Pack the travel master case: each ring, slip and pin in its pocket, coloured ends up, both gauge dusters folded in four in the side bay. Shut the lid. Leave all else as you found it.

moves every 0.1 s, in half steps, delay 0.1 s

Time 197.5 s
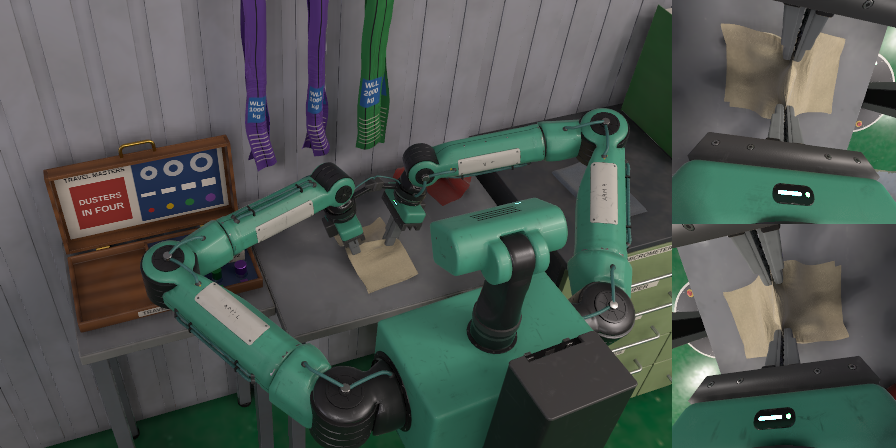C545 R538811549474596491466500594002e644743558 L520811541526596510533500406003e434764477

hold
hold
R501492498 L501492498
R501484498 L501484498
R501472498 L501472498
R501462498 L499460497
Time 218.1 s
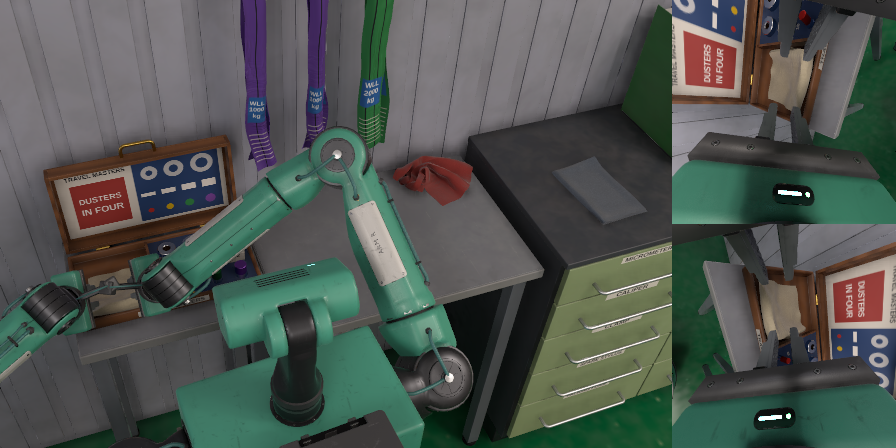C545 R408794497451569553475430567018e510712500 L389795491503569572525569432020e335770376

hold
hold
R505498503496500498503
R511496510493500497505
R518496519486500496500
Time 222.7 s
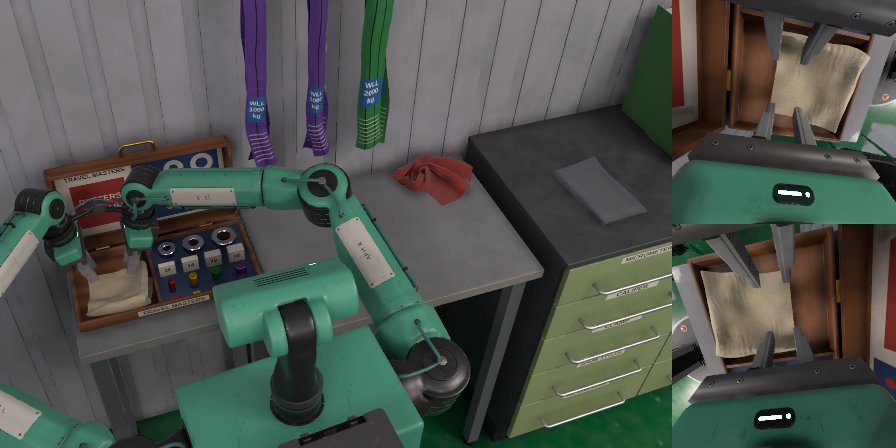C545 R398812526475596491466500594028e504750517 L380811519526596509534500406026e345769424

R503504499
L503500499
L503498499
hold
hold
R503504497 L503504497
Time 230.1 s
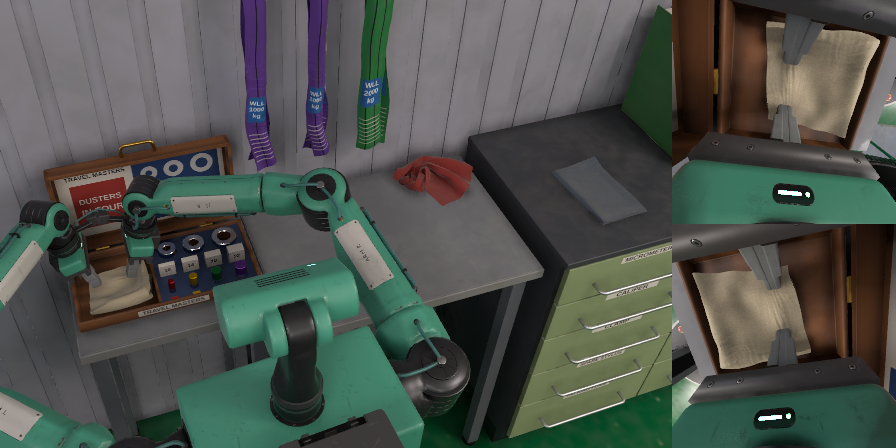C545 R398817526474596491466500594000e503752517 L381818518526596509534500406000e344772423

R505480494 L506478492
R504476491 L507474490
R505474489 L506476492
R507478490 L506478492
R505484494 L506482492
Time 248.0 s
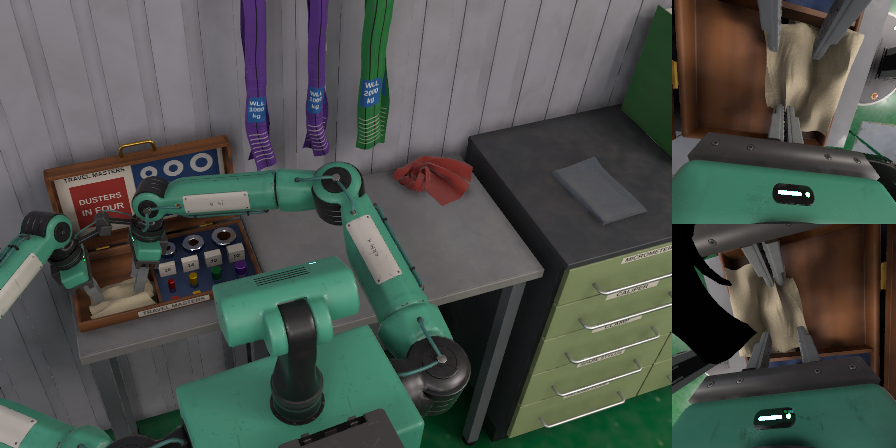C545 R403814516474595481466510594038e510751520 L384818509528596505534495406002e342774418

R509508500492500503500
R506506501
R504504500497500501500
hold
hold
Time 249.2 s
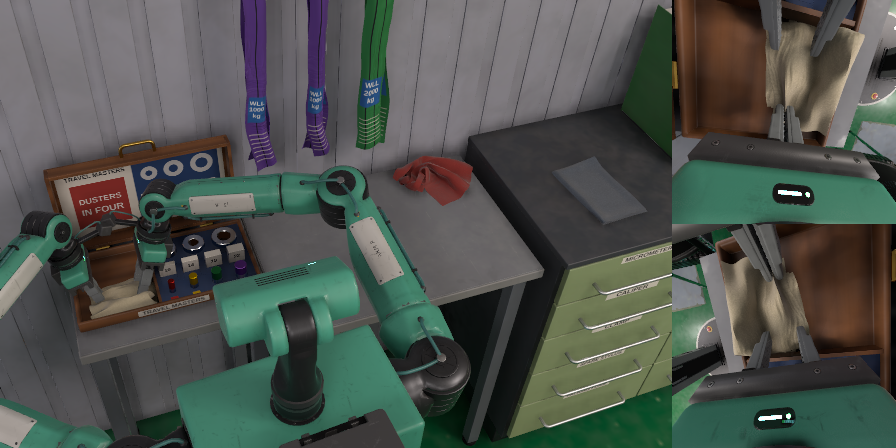C545 R404817517472593476466513593037e512755522 L384818509527596505534495406002e342774418

hold
R503504499
R503504497
R506504492
R508504488
R508502488
R506502492498500499493
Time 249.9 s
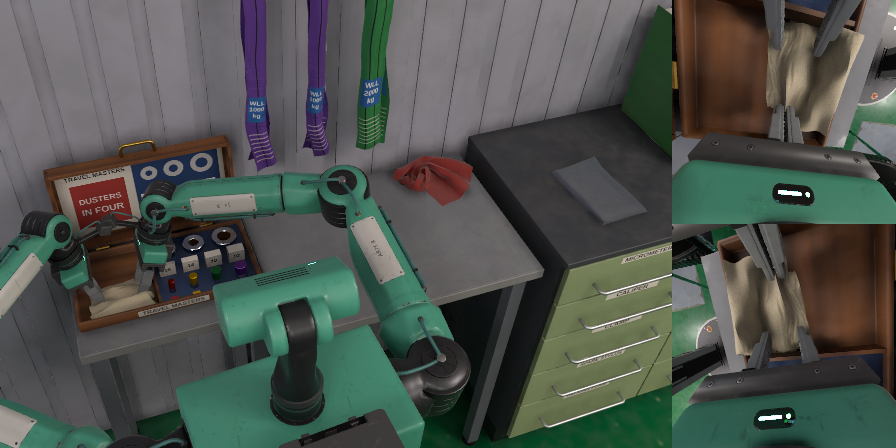C545 R405817516472593477466513593038e513755522 L384818509528596505534495406002e342774418

R503504499
R500504504498500499490
R499502506
R499504506500500500490
R499504506500500500490
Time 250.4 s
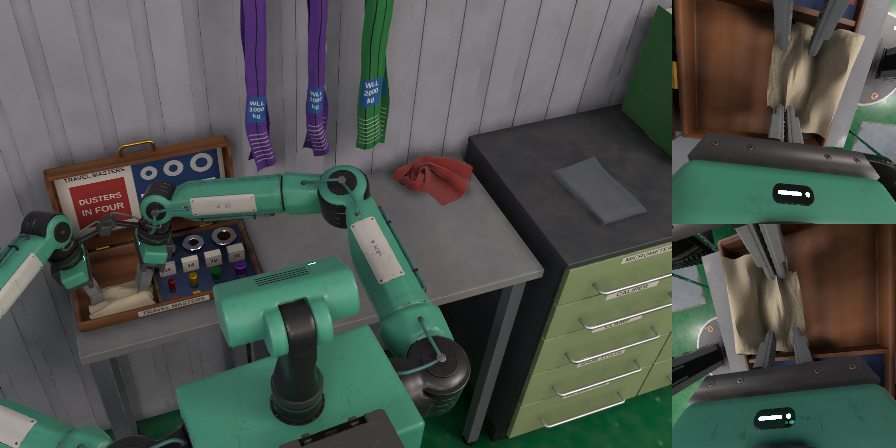C545 R405817516472593476466514593024e513755522 L384818509528596505534495406002e342774418

R499504506500500500494
R498504508
R500504509500500500495
R500506509500500500495
R499506506
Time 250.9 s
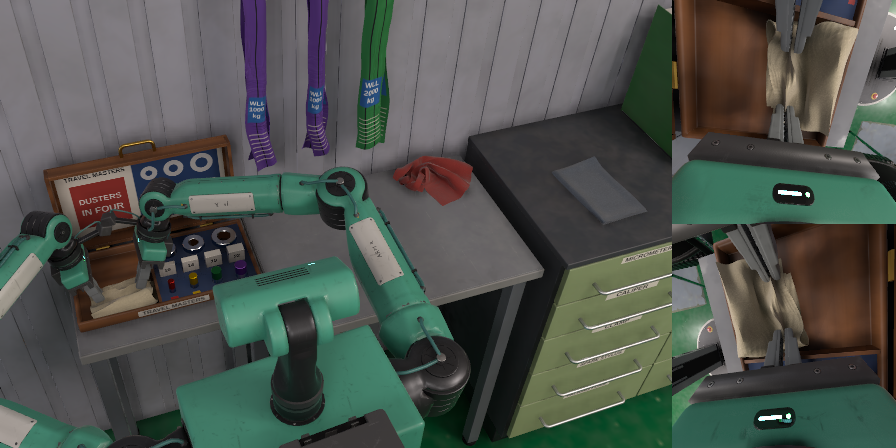C545 R404817518472593476466514593004e512756522 L384818509528596505534495406002e342774418

R500504504
hold
R504504502501500498490
hold
hold
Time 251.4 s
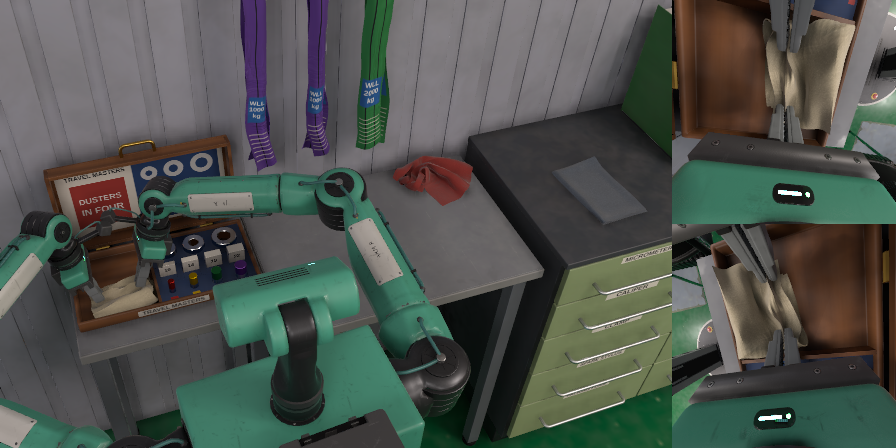C545 R404817519472593475466514593003e511756522 L384818509528596505534495406002e342774418

R502502501502500501500 L501498498
R502498501 L501494498
R503490499 L502488501
R503482499 L502478501
R502474501 L502472501
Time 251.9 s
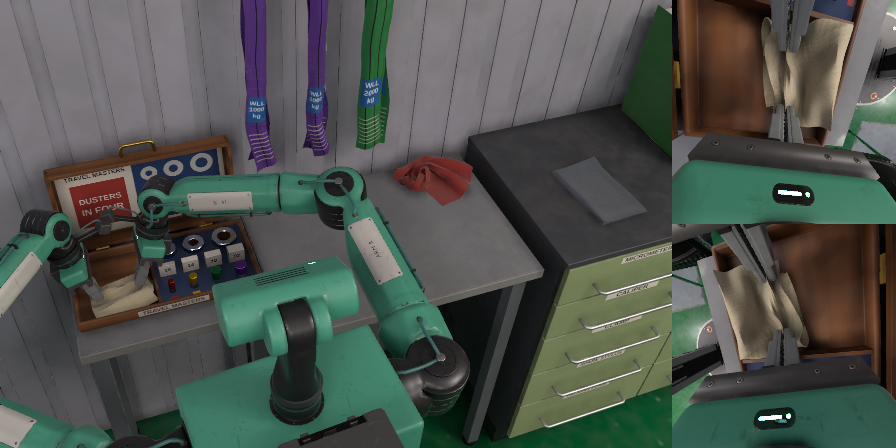C545 R404816519472593476466514593002e511756522 L384817509528596505534495406002e342774418

R499470502 L501470503
R497470503 L500470504
R498474504 L500472504
R499478502 L501476503
R499482502 L502482501
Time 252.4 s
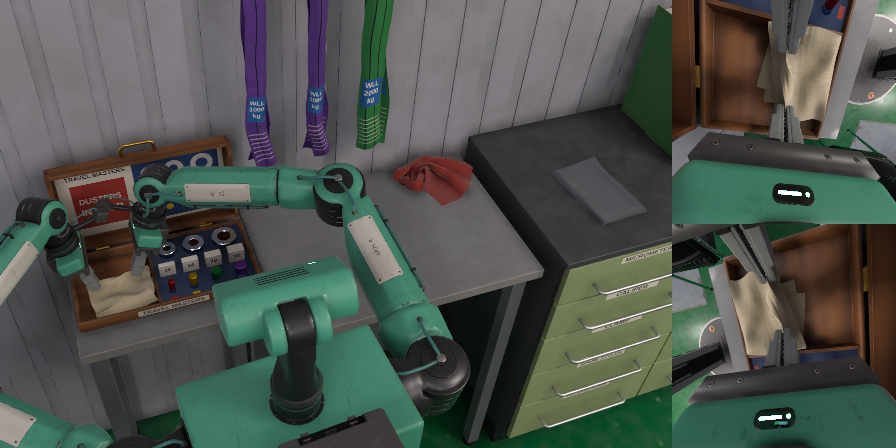C545 R403809520472593476466514593002e511753521 L384810510528596505534495406002e343771419

R500488500 L502490501
hold
hold
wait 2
R503490497 L503490497
R503480495504500500500 L502478496
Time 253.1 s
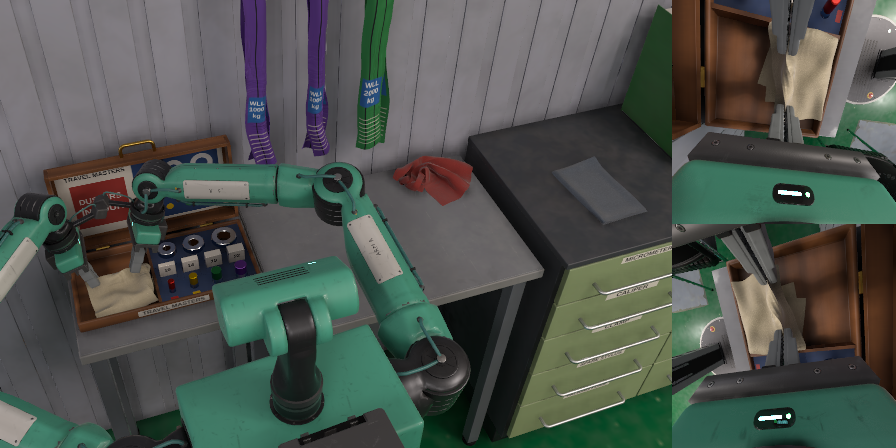C545 R402807520472593476466514593002e510752520 L384808510528596505534495406002e343770419

R502462492506498501500 L500458496502498501500
R499446488508498502500 L498442495504498502500
R499434488511498501500 L496430494505498503500e501472498
R500430487513498501500 L496426494505498503500e502464496
R500428487513496501500 L497422492504498502500
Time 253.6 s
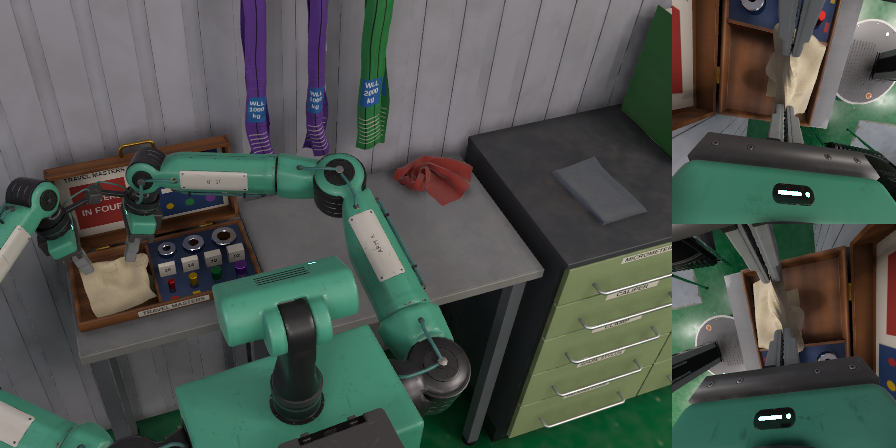C545 R402794518472594482465507593002e510744518 L383794509526596508536498407002e343766418

R500426487510496502500 L500422491504496502500
R500426487510498502500 L502424490504496502500
R501428487508498502500e498458479 L504424486505498503500
R504426486505498503500 L505424485505498503500
R507426485505498503500 L505424485505498503500
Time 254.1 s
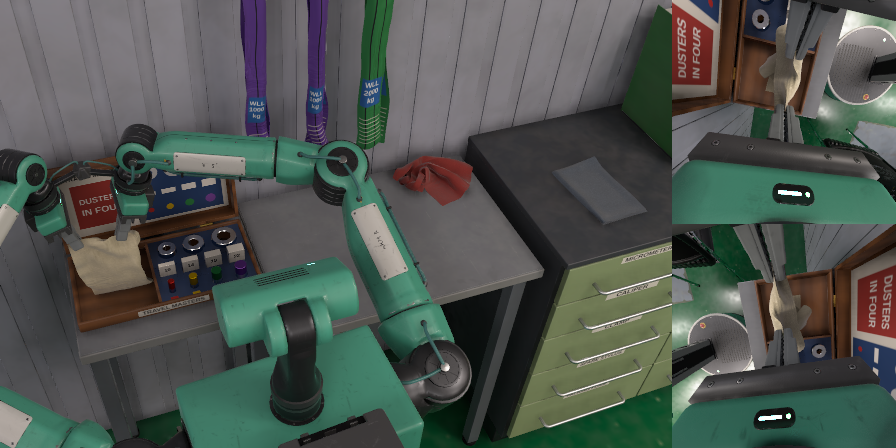C545 R401775514471595490462498593002e510732513 L382774506525596513538503408002e343757417

R506428487505498503500 L507424485505498503500
R504428486505498503500 L508426484505498503500e507466499
R508428484505498503500 L511428481505498503500e507462494
R515430478505496503500 L516430474505496503500e506468496
R527440471505494503500 L529440465504494502500e503478493
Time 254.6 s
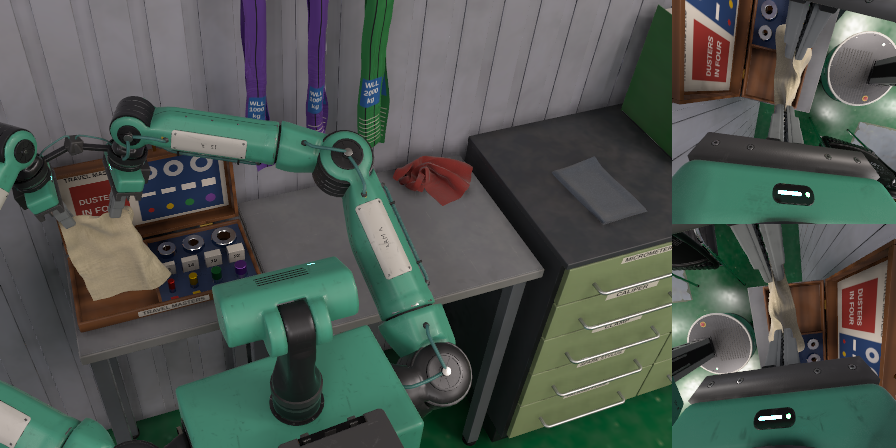C545 R403756510469595494460493592002e511723508 L384755502522596518540508409002e345748416

R537450462505494503500 L541452459504494502500e501480487
R546460457504494502500 L545462455504494502500
R550466455504492502500 L549468452505494503500
R546470457504492502500 L548472454504494502500
R542474462502494501500 L543474458502494501500
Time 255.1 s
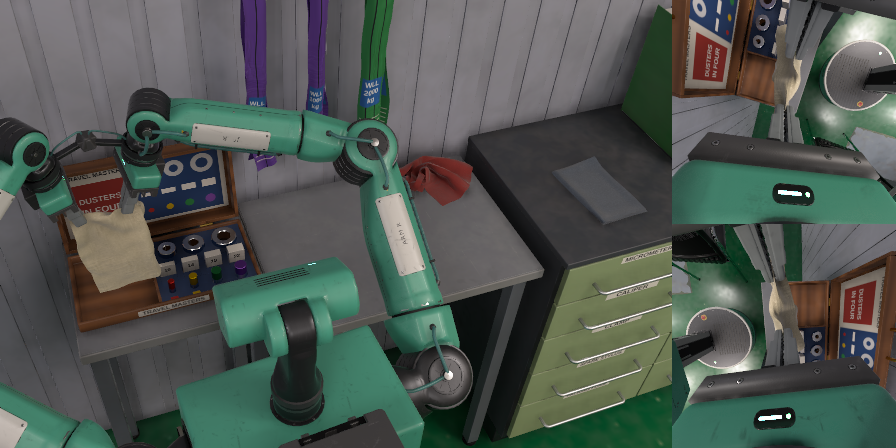C545 R413744500467594497455487588002e520715507 L395744490519595524545513412002e345743412

R531482470502496501500 L531482470502496501500
R521488483 L519488482502498501500
R510494492500498500500 L509494491500498500500
hold
hold
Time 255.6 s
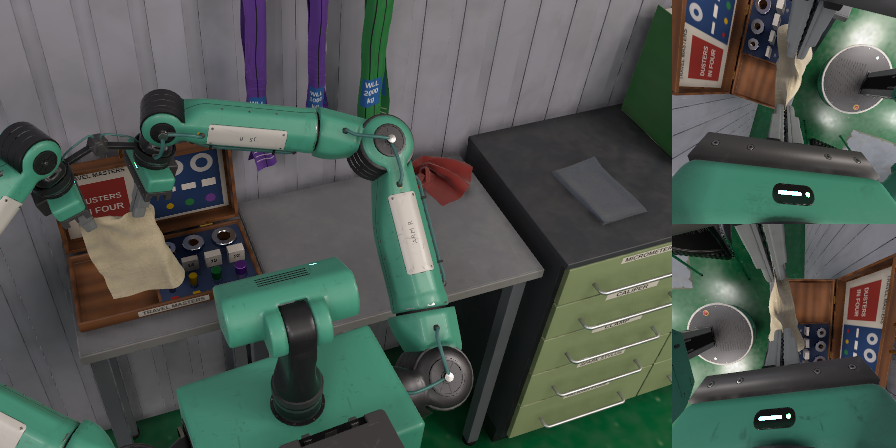C545 R418741495467594497452486587002e526712507 L400740485518595525548514413002e345740410

hold
hold
hold
hold
hold
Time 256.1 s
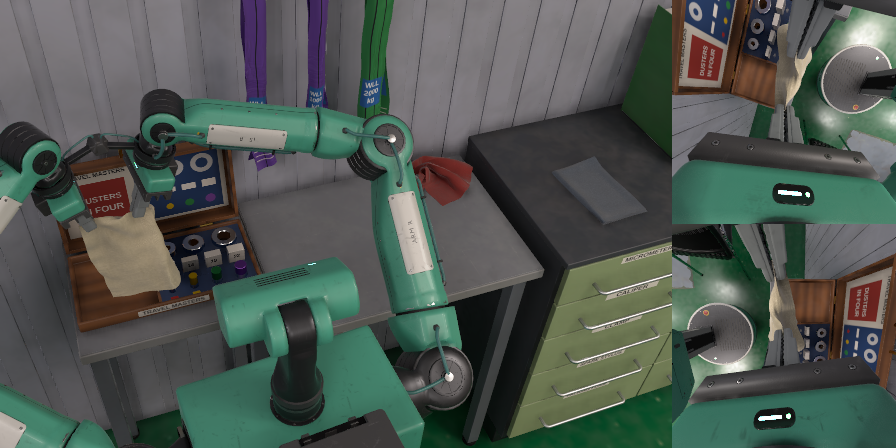C545 R418741495467594496452486587002e526712507 L400740485518595525548514413002e345740410

hold
hold
hold
hold
hold
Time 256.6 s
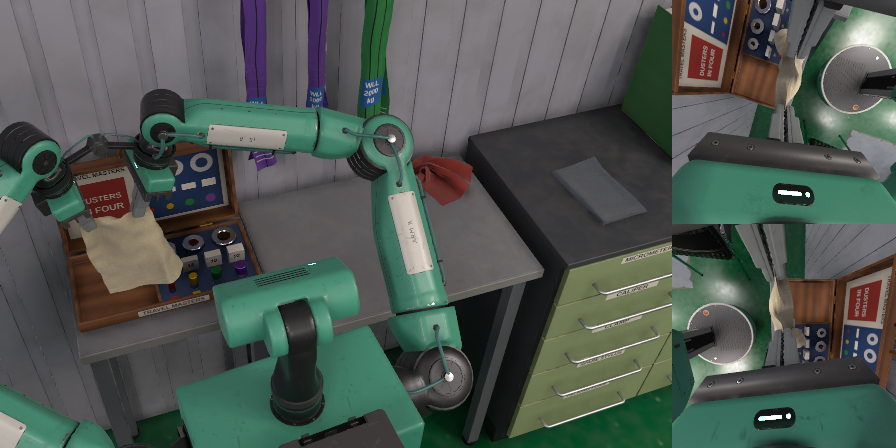C545 R418741495467594497452486587002e526712507 L400740485518595525548514413002e345740410

hold
hold
hold
hold
hold
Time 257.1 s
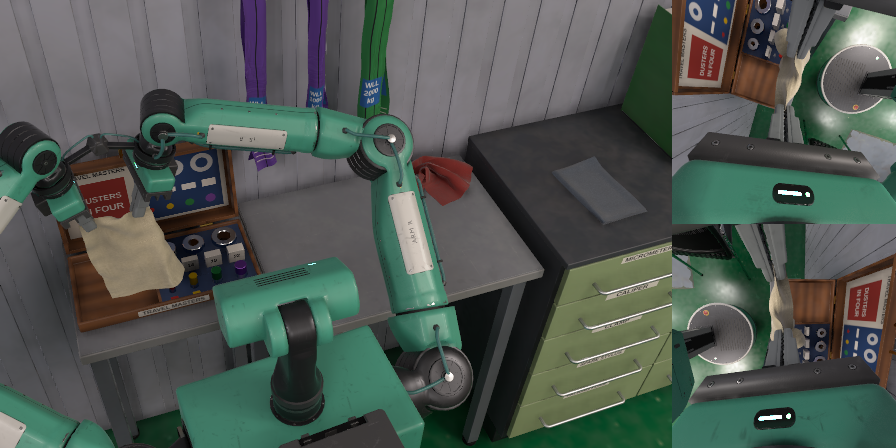C545 R418741495467594496452486587002e526712507 L400740485518595525548514413002e345740410

hold
hold
hold
hold
hold
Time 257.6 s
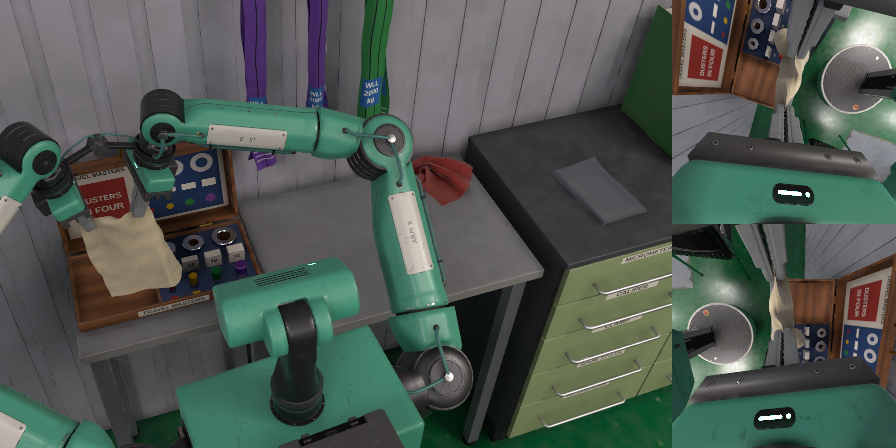C545 R418741495467594496452486587002e526712507 L400740485518595525548514413002e345740410

hold
hold
hold
hold
hold
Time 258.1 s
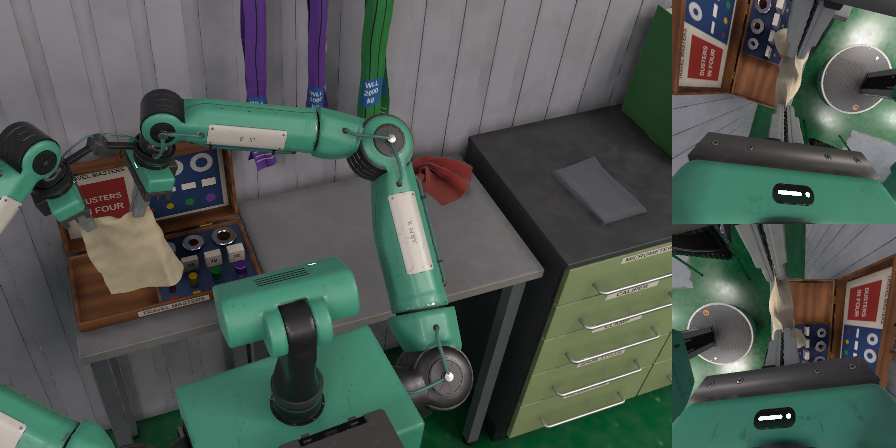C545 R418741495467594496452486587002e526712507 L400740485518595525548514413002e345740410

hold
hold
hold
hold
hold
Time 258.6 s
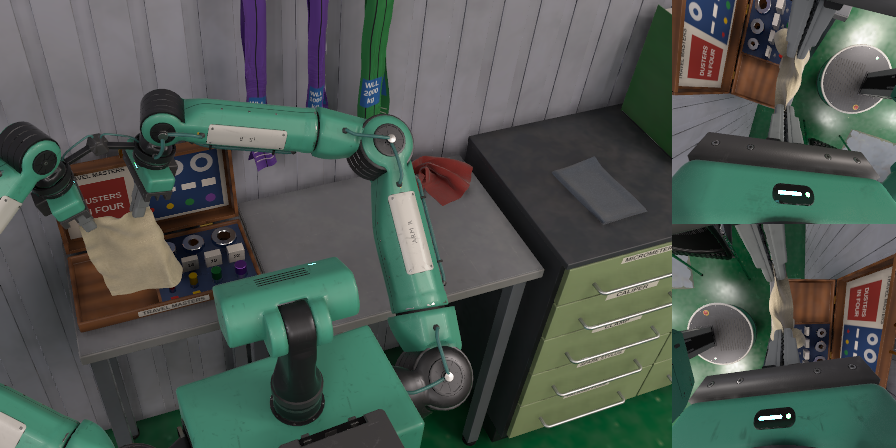C545 R418741495467594496452486587002e526712507 L400740485518595525548514413002e345740410

hold
hold
hold
B500497500
B500490500
B500479500
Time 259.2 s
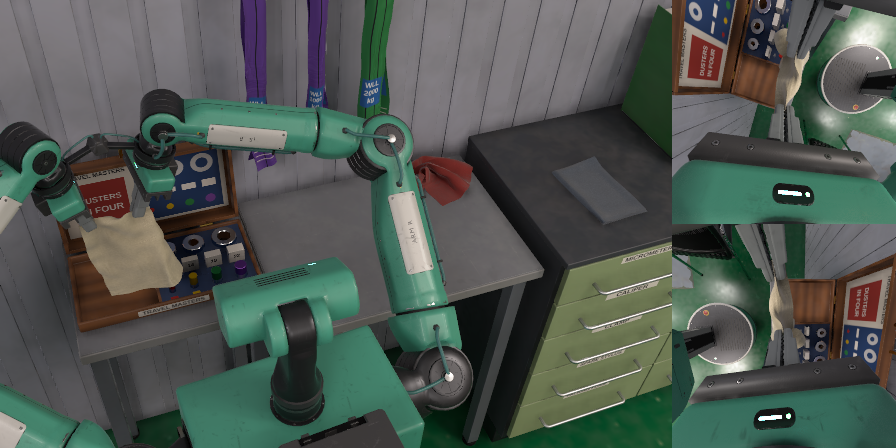C545 R419741495467594497452486587002e527712507 L400740485518595525548514413002e345740410

B500467500
B500457500
B500448500
B500442500
B500437500
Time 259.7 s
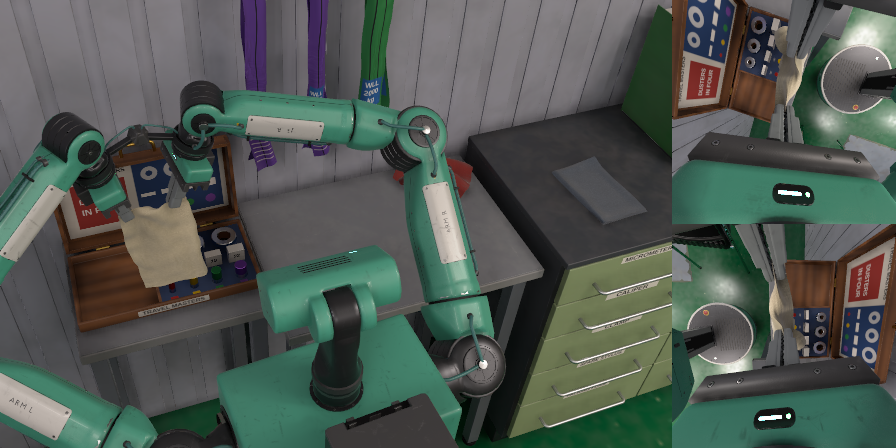C545 R436741502467594497452486587002e545712515 L418740492518595525548514413002e363740418

B500434500
B500433500
B500435499
B500438499
B500443500
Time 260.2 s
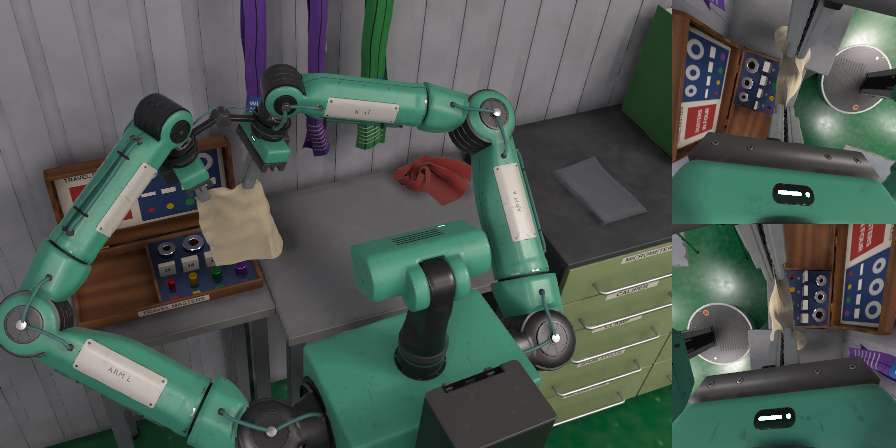C545 R469741517466594496453486587002e576712529 L451740507518595525548514413002e395740432

B500450500
B500458500
B500468500
B500479500
B500490500
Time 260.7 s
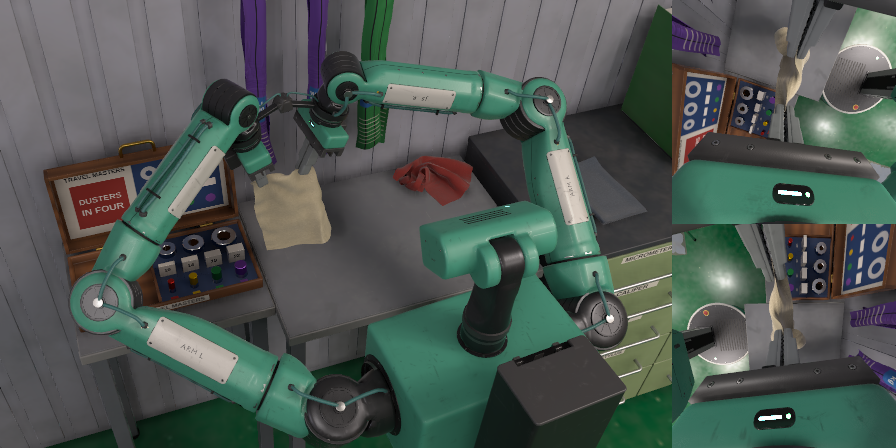C545 R492741527466594496453486587002e599712539 L474740517518595525548514413002e418740442

hold
hold
hold
hold
hold
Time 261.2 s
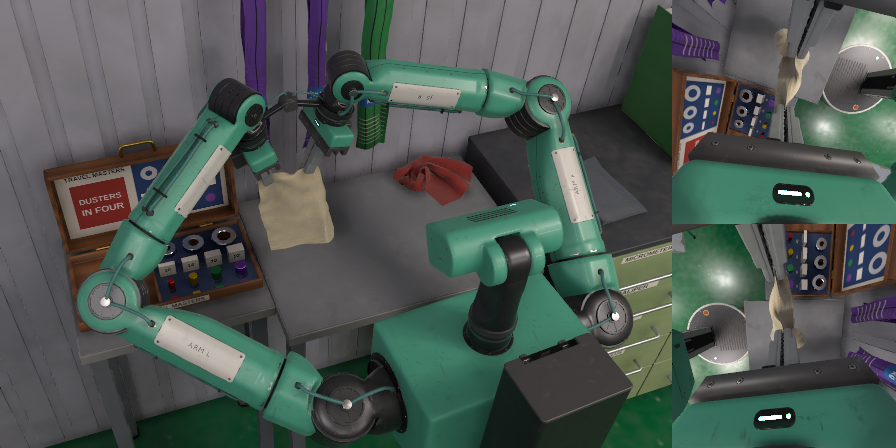C545 R493741527467594497452486587002e602712540 L475740517518595525548514413002e420740442

hold
hold
hold
hold
hold
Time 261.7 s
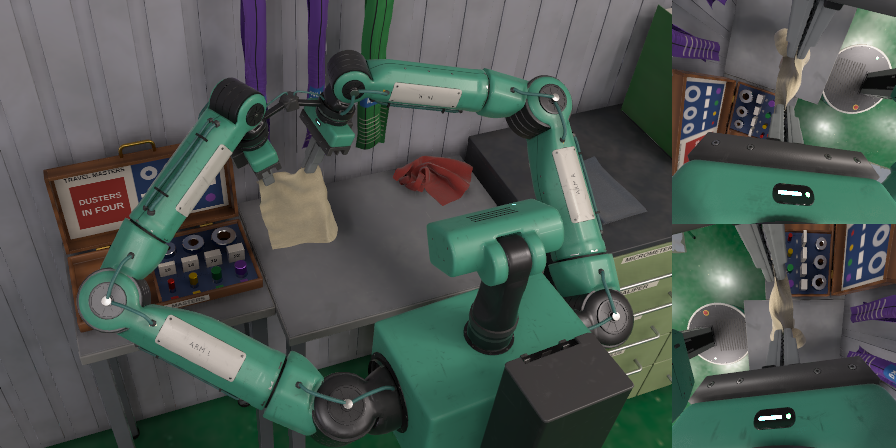C545 R494741527467594497452486587002e602712540 L476740518518595525548514413002e420740443

hold
hold
hold
hold
hold
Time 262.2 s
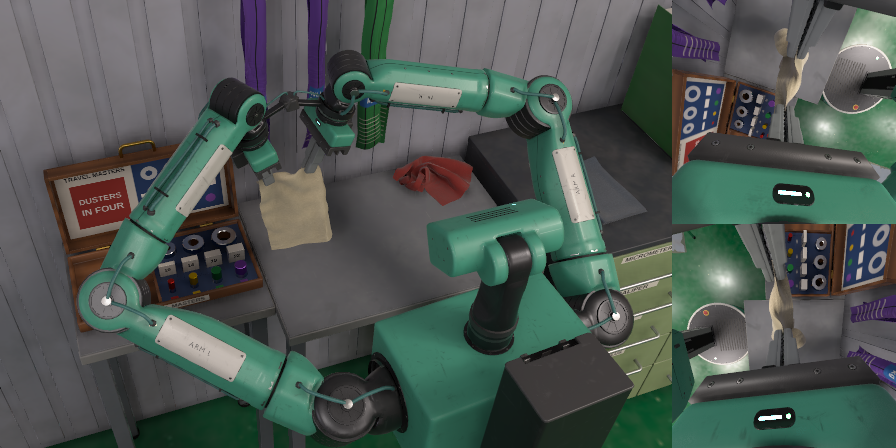C545 R494741527467594497452486587002e602712540 L476740518518595525548514413002e420740443

hold
hold
hold
hold
hold
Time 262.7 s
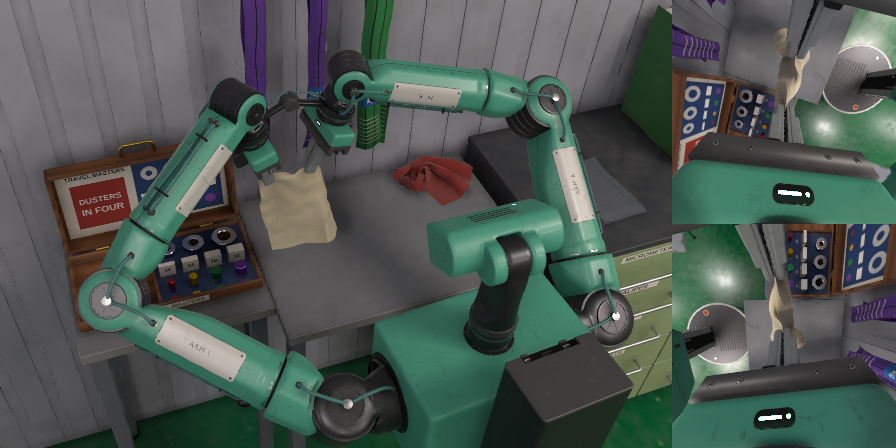C545 R494741527467594497452486587002e602712540 L476740518518595525548514413002e420740443

hold
hold
hold
hold
hold
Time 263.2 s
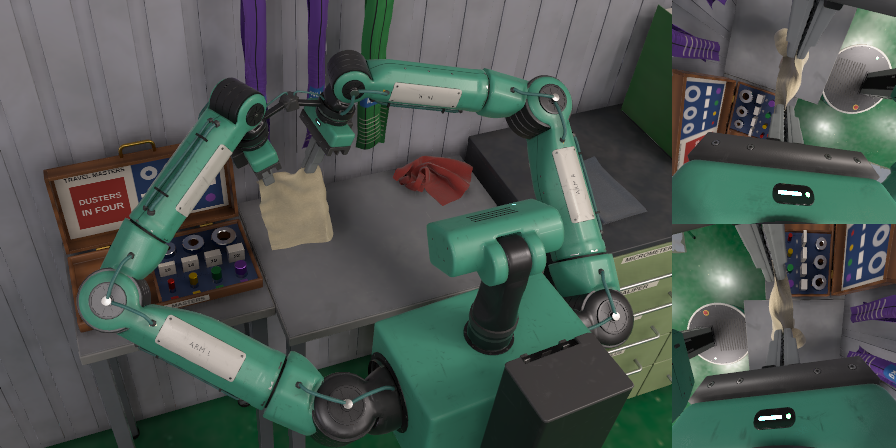C545 R494741527467594497452486587002e602712540 L476740518518595525548514413002e420740443

hold
hold
hold
hold
R514498504 L514498502
R526498510500498500500 L527498508500498500500
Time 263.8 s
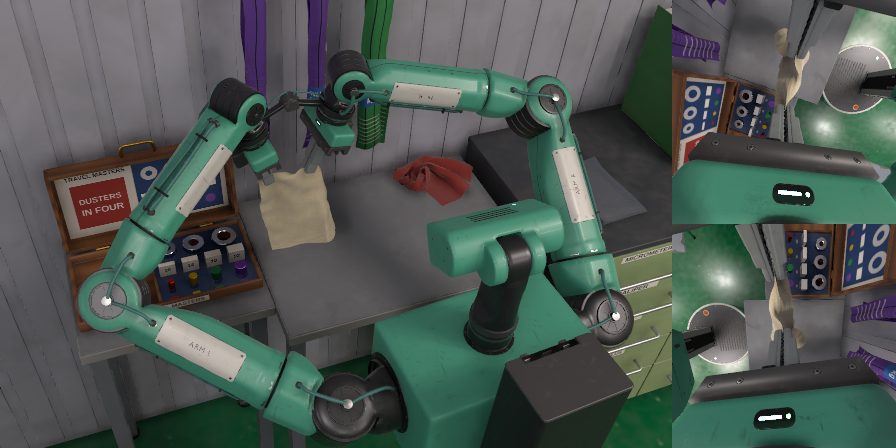C545 R494741527467594497452486587002e602712540 L476740518518595525548514413002e420740443

R548500520498496499500 L549500518500496500500
R566502528498494499500 L568500525498494499500
R579500534498492499500 L581502531498494499500
R584500537498492499500 L587502531498492499500e537474554
R586502538498492499500 L589502532498492499500e543470555
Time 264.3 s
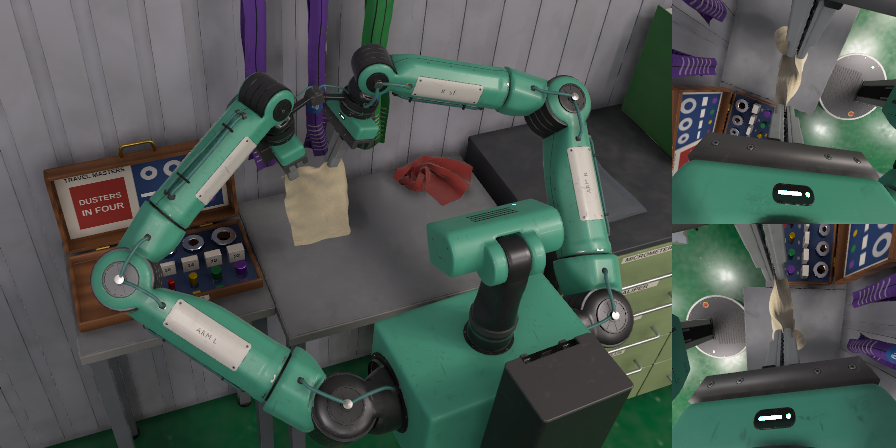C545 R507741534467594494449487585002e614715545 L489741523518595525551512415002e425737452

R586502538499492497500 L589500532498492499500e546472557
R586502538497492497500 L588500534498492499500
R586502538496492498500e570524510 L587502531501492498500
R586502538498492499500e570524506 L587502531501494498500
R586500538499492497500e566526504 L587502531498494499500
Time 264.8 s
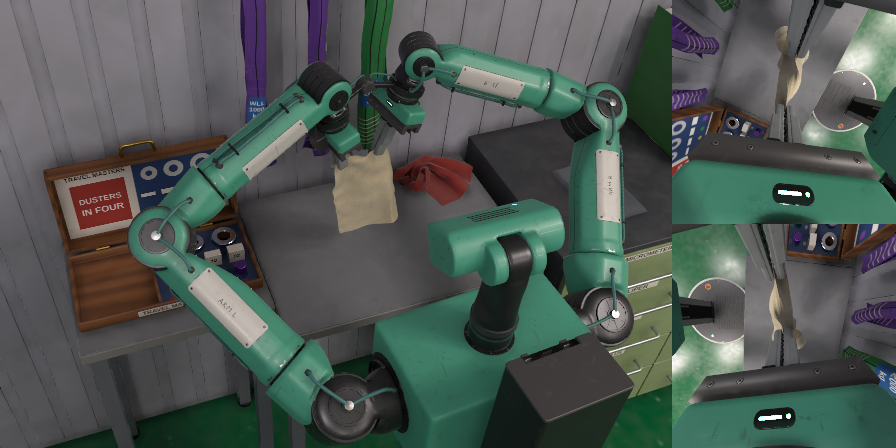C545 R530742545469594490443490581002e634721549 L512742533517596524558510419002e438729467

R584504537497492497500e560528504 L587504531498492499500
R583508539497492497500e561530502 L587508531499492497500
R584510537497492497500e559534501 L584510532497492497500
R583512536497492497500e556532497 L584512532497492497500
R583516536497492497500e553532496 L585516531497494497500
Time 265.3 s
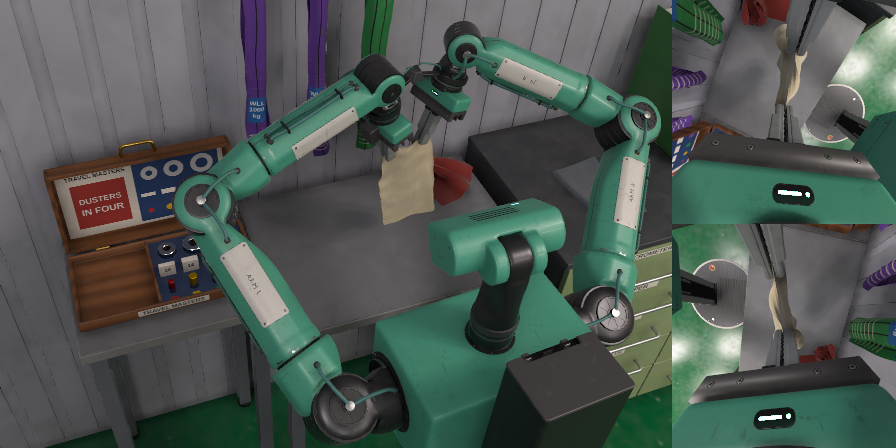C545 R553744556471595486437492577002e652729550 L536744542516596523563508423002e455724481

R583518536497492497500e551532495 L583518530497494497500
R581518535495492496500e547530493 L583518530497492497500
R579520534496492494500 L583518530498492495500
R573530534498492495500 L579524530498492495500
R556544531497490497500 L569534527497492497500
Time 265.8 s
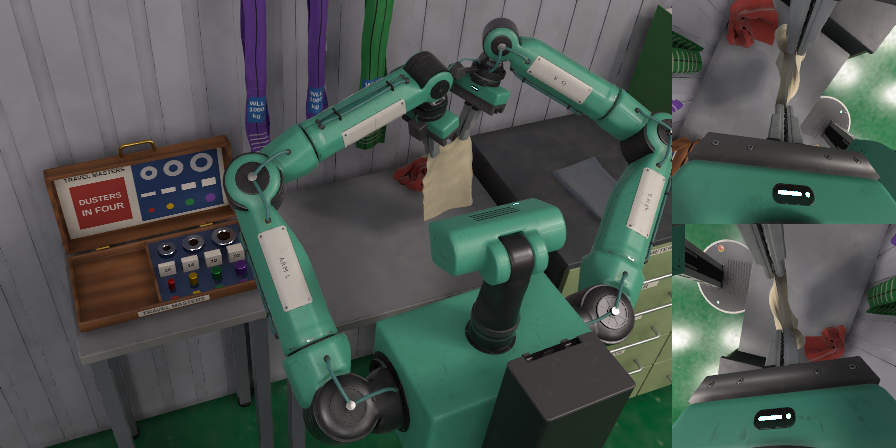C545 R575750566476595480431497572002e667737548 L559749552518596521569503427002e474723493

R514558517497490497500 L533552515499490497500e524520520
R471568502499490497500 L488568501499490497500e478526505
R440568487501490498500 L452572489499490497500
R432566484501492498500e466514522 L440568483501492498500
R437564484500492500500e464512521 L439566480500492500500
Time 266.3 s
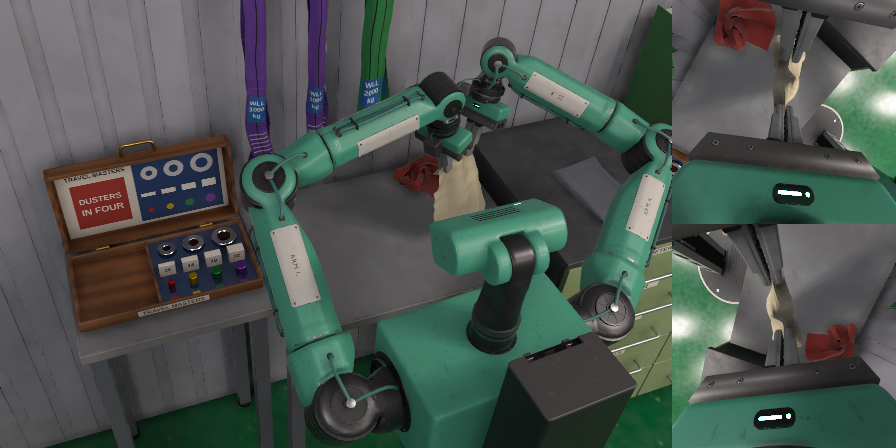C545 R576766570480595477425500566002e668745550 L564764555518596520575500434002e475729497

R439564485499492502500 L439566480500492500500
R436564486500492500500 L439566480500492500500
R432560486502494501500 L436562481500492500500
R428556484502494501500 L430560481500492500500e440528472
R426552483500494500500 L427556482500494500500e439532470
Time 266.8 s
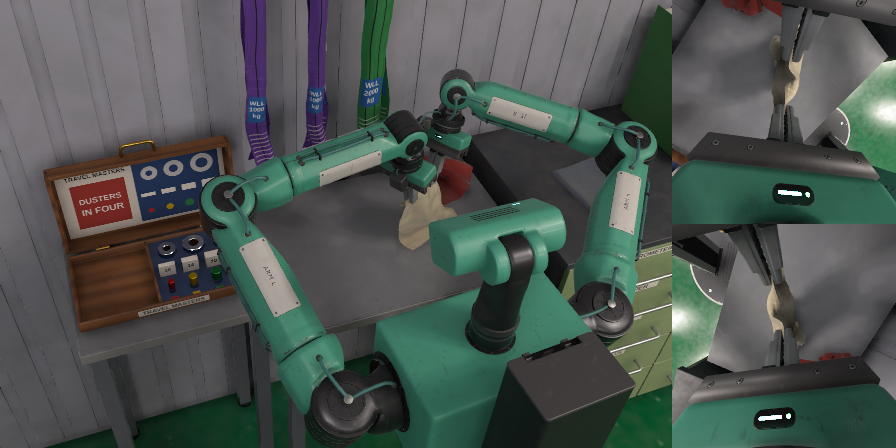C545 R559784567482595475420500561002e656749556 L547783551517596522579500439002e458738492

R423548484500494500500 L424548483500496500500e439532465
R421544485 L420544483500496500500
R419540485502496501500 L418542482499494502500
R417538484502494501500e422512512 L420540483
R417540484e421516510 L420542483500496500500
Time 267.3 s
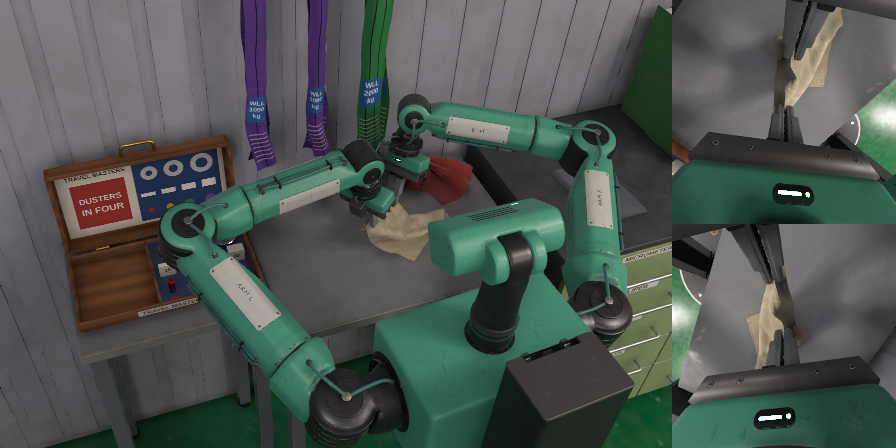C545 R538797564483595475418501557002e638753561 L526796547516596523582500443002e441746481

R418540486500496500500e418516506 L417542484500494500500
R418540486500496500500 L419540485
R419538485501496503500 L420540483500496500500
R419536485501496503500 L418538482500496500500e458526443
R418532486 L417532484499496502500
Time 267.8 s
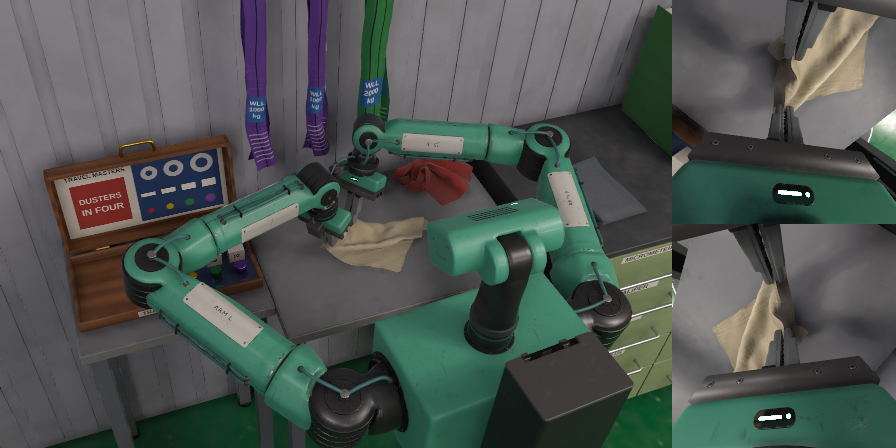C545 R515808560484595474415500553002e616757562 L504808542515596523585500447002e427755467

R421524485502498501500 L421522485
R429518487 L429518487
R448512489 L450512490500500500500
R470506493 L470506493
R490500498 L488500497
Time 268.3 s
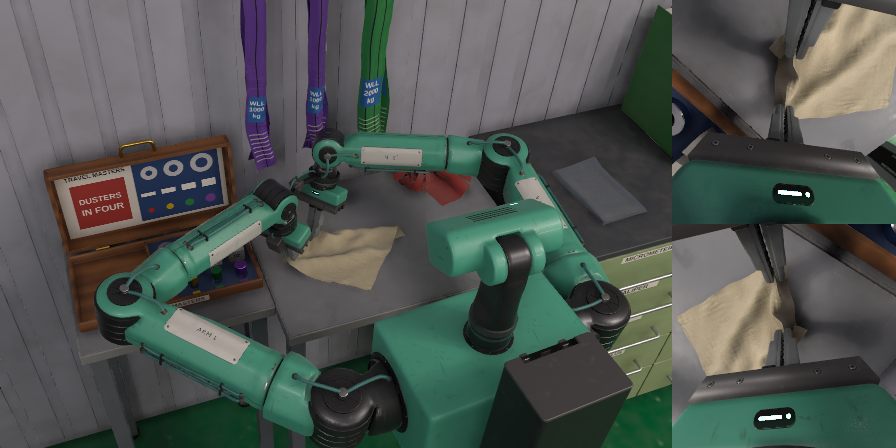C545 R495815556484595474414500552002e596762559 L484815539514596523585500448002e419760453

hold
R503498499
hold
R503500499 L503500499
R503510499 L503510499
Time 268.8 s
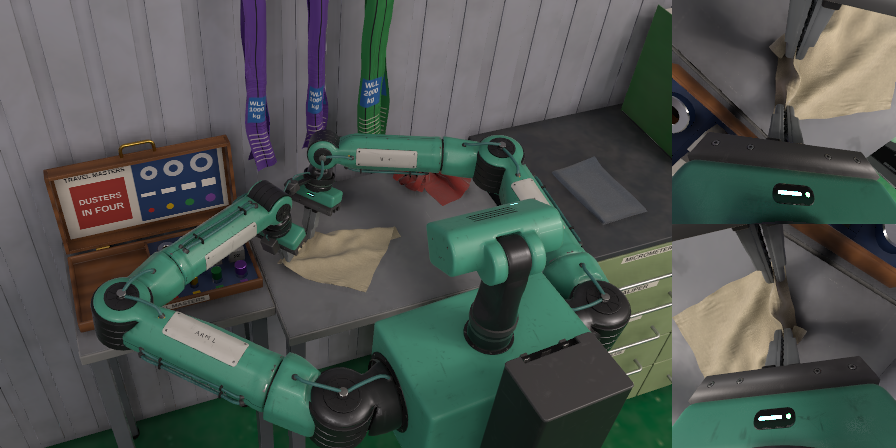C545 R493815556484595474415500552002e594762558 L482815538514596523585500448002e419761451

R503518499 L503518499
R503520499 L503520499
R503516499500500500516 L503516499500500500515
R499510502 L499508502
R494504504499500502532 L496502505500500500538
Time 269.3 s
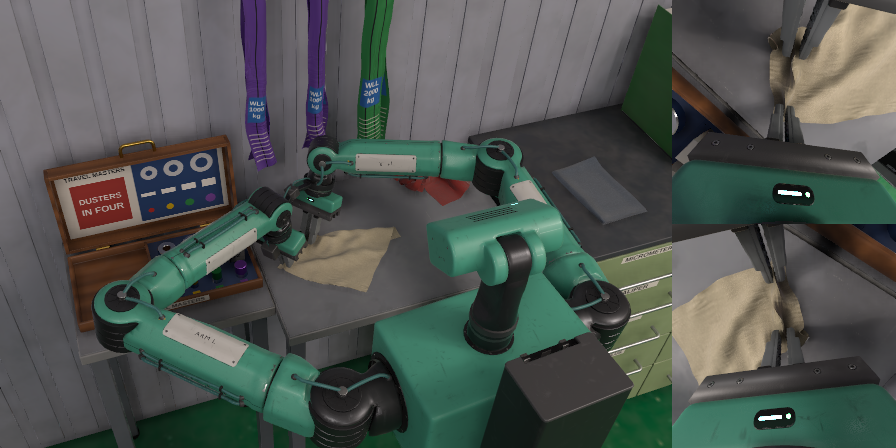C545 R493820556484595474415500552018e594764558 L482820538514596523585500448014e418763452

R491498505 L490498507
R489498506500500500500 L489498506e500498500
R491498505 L491498505e500496500
R497496503 L497496503
R502486501 L499486502
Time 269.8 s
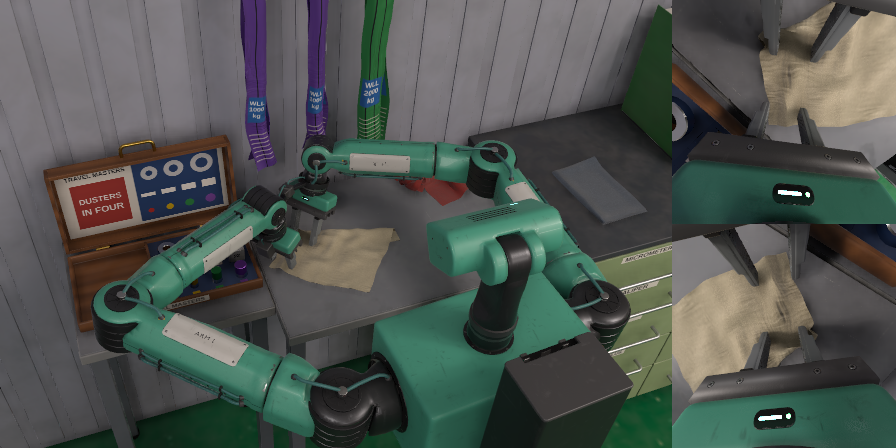C545 R490820558484595474415500552042e591765557 L479820540515596523585500448042e418762451

R502476501 L502476501
R503480499 L503482499
L503492497
hold
hold
hold
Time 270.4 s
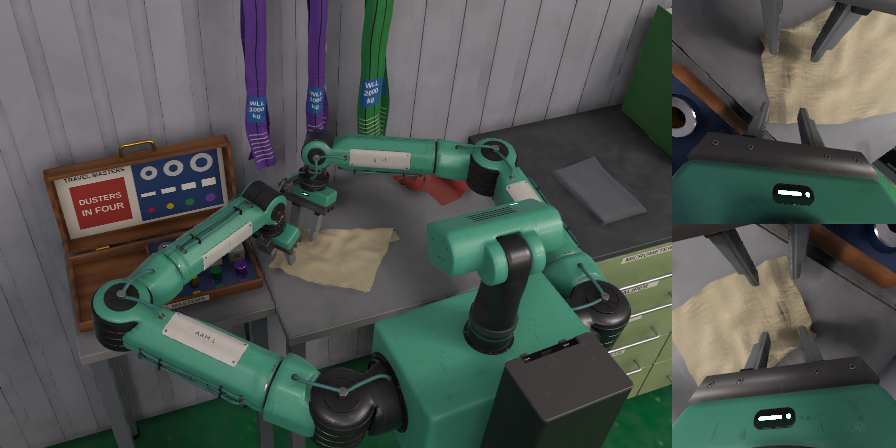C545 R490817558484595474415500552042e591763557 L479817540514596523585500448042e418761451

hold
R504488500500502500500 L503486499500502500500
R508472502502504501500e504482500 L504472500499504502500
R518450504503510499500e515464500 L504452500498510504500
R531440505504518495500 L506438501497518503500
R542452504505524494500 L504450502496526505500
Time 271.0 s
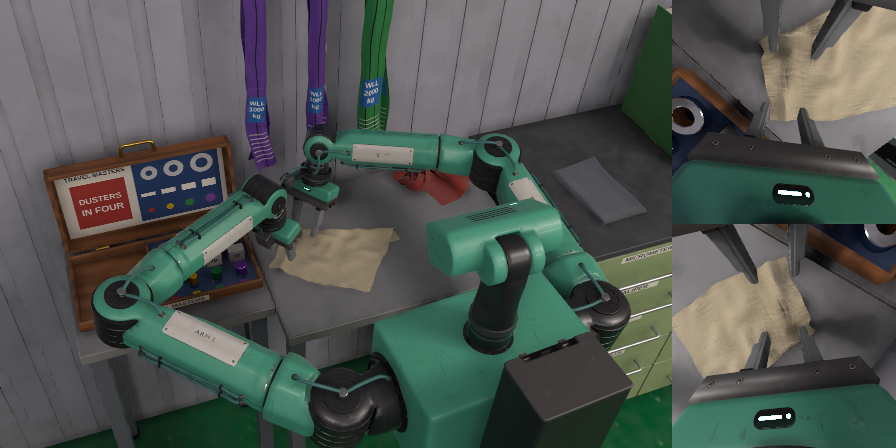C545 R492812559483595475417500555042e593759557 L480812540514596522583500445042e419759452

R548474505507530494500 L502474501496532505500
R550484506508534493500 L502486501496534505500
R550486501508534493500 L502488501495534506500e512488521
R550488497506534492500 L502488501495534506500
R550490492506534492500 L501490503495534506500
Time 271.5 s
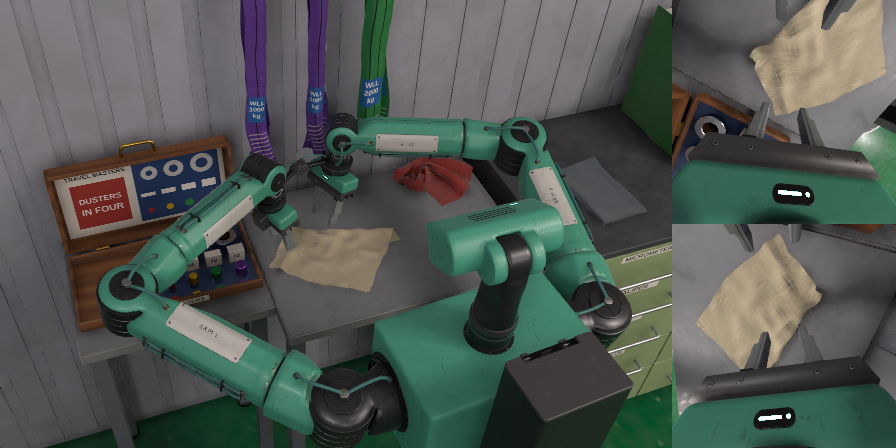C545 R504804560484598486435500576042e605749559 L480804541515598513564501423042e421756456

R543494483504534491500 L501494503497534507500
R539496474503532493500 L501496503497534505500
R539498468503534493500 L501498503497534505500
R538498465502534492500 L501498503497534507500
R538498465501534494500 L501498503498534508500
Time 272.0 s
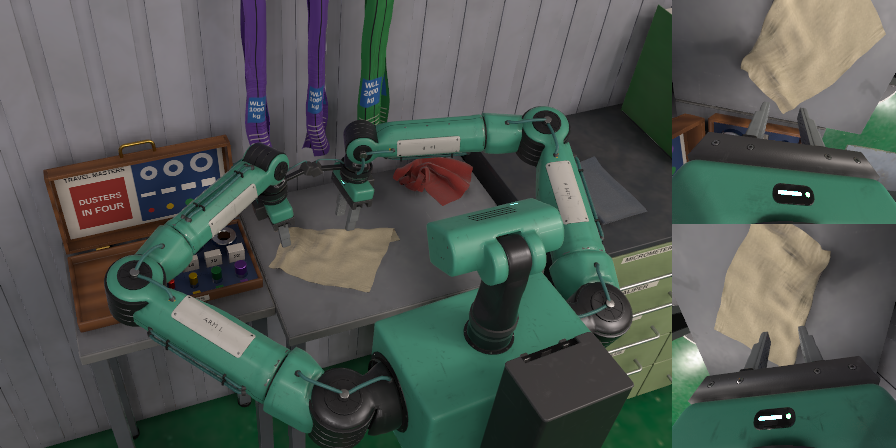C545 R515803555488599495462500593042e614742558 L480803542513599505537500407042e424755460

R537498464503534495500 L502498505499534506500
R533498462501534494500 L500498504499534506500e510496516
R527498462501534494500 L501498503499532506500
R516498457502534492500e490474489 L501498503499534506500
R507498452499534493500e479474488 L501498503499534506500
